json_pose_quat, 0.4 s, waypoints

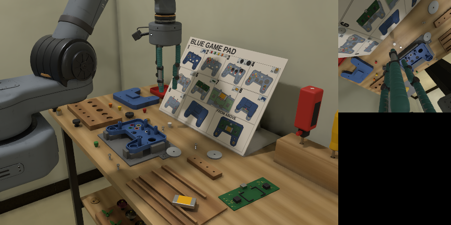R 577 161 149, 0 0 -100, -1 -100 0, 44. Base. Camera 13 -639 486, 54 74 -41, 81 -59 0
{"arm": {"position": [0.577, 0.161, 0.149], "rotation": [0.001, 1.000, -0.003, -0.001], "gripper": 0.044}, "base": [0.000, 0.000, 0.000]}

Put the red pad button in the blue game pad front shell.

{"arm": {"position": [0.575, 0.284, 0.083], "rotation": [-0.001, 1.000, -0.002, 0.002]}}
